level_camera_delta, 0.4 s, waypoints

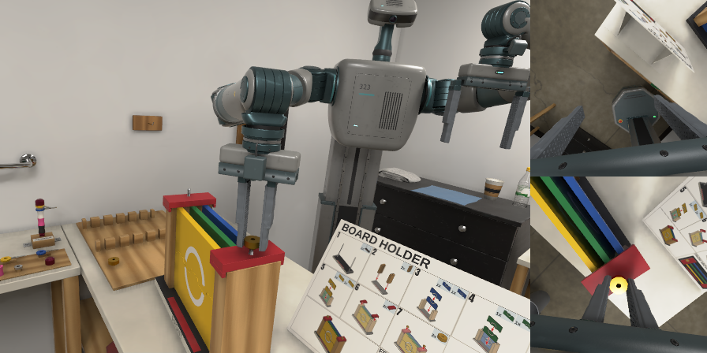R 3 253 541, 0 100 0, 98 0 -22, 29. L 501 55 769, 0 100 0, -100 0 6, 128. Base. Camera 551, 2 24 97, 100 -10 0

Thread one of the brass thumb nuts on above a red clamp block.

R500509499500500500471 L500500500500500500500 B500500500
